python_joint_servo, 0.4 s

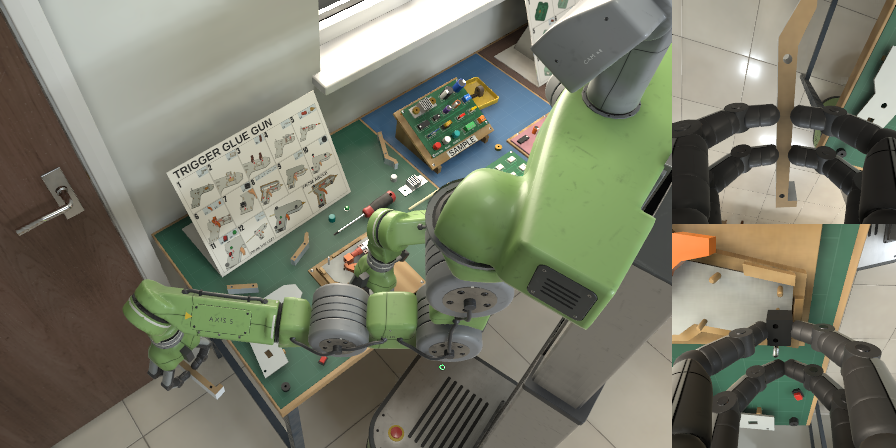R joints -47 -34 58 71 38 -102 -90, 305 86 802, 4 20 -98, -98 20 0, 15, tips 19 -19 146, 18 12 146, -18 6 144, -18 -6 144. L joints 33 0 69 27 40 -119 98, 483 460 892, 0 0 -100, 1 -100 0, 7, tips 18 12 129, 18 -11 130, -18 -11 130, -18 12 130. Torso joints 752. Base. Camera -36 635 2009, 36 -46 -81, -79 -61 0
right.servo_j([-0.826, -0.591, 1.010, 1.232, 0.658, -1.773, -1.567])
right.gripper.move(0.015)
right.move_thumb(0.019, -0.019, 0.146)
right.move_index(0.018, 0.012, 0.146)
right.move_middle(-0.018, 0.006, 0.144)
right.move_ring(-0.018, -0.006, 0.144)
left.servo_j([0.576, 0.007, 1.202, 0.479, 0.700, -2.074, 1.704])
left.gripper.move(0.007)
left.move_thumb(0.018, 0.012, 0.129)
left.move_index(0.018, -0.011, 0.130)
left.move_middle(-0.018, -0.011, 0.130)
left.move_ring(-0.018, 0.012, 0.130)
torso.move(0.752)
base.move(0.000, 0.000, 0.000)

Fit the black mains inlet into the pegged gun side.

right.servo_j([-0.825, -0.580, 0.994, 1.221, 0.649, -1.753, -1.578])
right.gripper.move(0.000)
right.move_thumb(0.019, -0.008, 0.142)
right.move_index(0.018, -0.003, 0.141)
right.move_middle(-0.018, -0.003, 0.139)
right.move_ring(-0.018, 0.003, 0.139)
left.gripper.move(0.000)
left.move_thumb(0.018, 0.007, 0.127)
left.move_index(0.018, -0.002, 0.124)
left.move_middle(-0.018, 0.000, 0.122)
left.move_ring(-0.018, 0.000, 0.124)
